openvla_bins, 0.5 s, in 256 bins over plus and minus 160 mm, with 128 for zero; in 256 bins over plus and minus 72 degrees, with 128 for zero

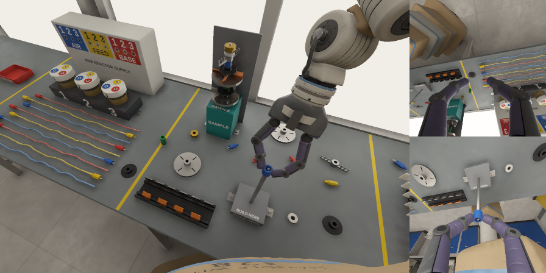R 129 61 397, -26 82 51, 80 48 -37, 13, tips 0 -15 146, 0 15 146. L -377 57 330, 13 42 90, -86 -41 32, 33, tips 0 25 146, 0 -25 147. Base. Head -14 52. Camera 565, 0 -61 -79

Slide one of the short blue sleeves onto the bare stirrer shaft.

127 175 188 128 128 128 0 128 128 128 128 128 128 128 128 128 128 128 128 69 128 128 128 128 128 128 128 128 128 128 128
